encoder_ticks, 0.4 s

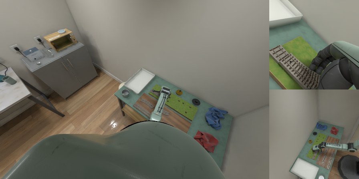R joints -1 20 69 -1 -53 0, 715 29 49, -1 -1 -100, 100 2 -1, 48, tips 20 21 149, 31 86 150, 8 89 149, -13 52 67. Torso joints 737. Base. Camera 94 33 946, 50 26 -82, 46 -89 0
2035,2274,2836,2038,1450,2052,48,20,21,149,31,86,150,8,89,149,-13,52,67,737,0,0,2048

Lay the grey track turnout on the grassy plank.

2037,2273,2828,2047,1461,2049,33,21,29,148,30,81,149,8,86,149,-13,52,67,737,0,0,2048
